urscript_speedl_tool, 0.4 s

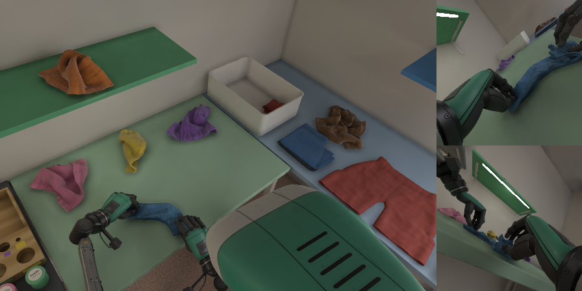R -42 980 549, -55 38 74, -22 -93 31, 15, tips 16 33 124, 21 62 125, 4 65 125, -13 61 122, -28 63 109. L -204 995 618, 27 86 43, -44 51 -74, 0, tips 15 -40 124, 21 -53 125, 4 -53 125, -13 -49 122, -28 -50 109. Base. Camera 1015, 6 72 69, 100 -9 0

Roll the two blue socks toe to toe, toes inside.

speedl(in_tool([0.000, -0.005, 0.004, 0.26, -0.01, 0.00]), a=5) # right
rq_move(221) # right
set_thumb([-0.004, -0.011, 0.005]) # right
set_index([0.000, 0.007, 0.003]) # right
set_middle([0.000, -0.005, -0.001]) # right
set_ring([0.000, -0.004, 0.000]) # right
set_little([0.000, -0.004, 0.000]) # right
speedl(in_tool([0.000, 0.000, 0.000, 0.00, 0.00, 0.00]), a=5) # left
rq_move(255) # left
set_thumb([0.000, 0.000, 0.000]) # left
set_index([0.000, 0.000, 0.000]) # left
set_middle([0.000, 0.000, 0.000]) # left
set_ring([0.000, 0.000, 0.000]) # left
set_little([0.000, 0.000, 0.000]) # left
set_base([0.000, 0.000, 0.000])
